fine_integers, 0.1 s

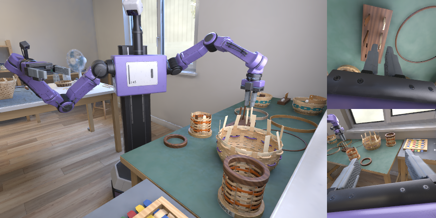R 414 -423 319, 67 73 -13, 74 -67 0, 94. L 574 438 141, 0 0 -100, 96 29 0, 18. Base. Camera 1213 -299 400, -88 36 -31, 38 93 0
41415,-42347,31940,-18574,-8244,-16307,9400,57368,43817,14072,18743,25212,-3,1781,0,0,0

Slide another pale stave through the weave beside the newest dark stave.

41407,-42357,31937,-18574,-8244,-16308,9400,57379,43822,13744,18733,25225,25,1781,-2,0,1
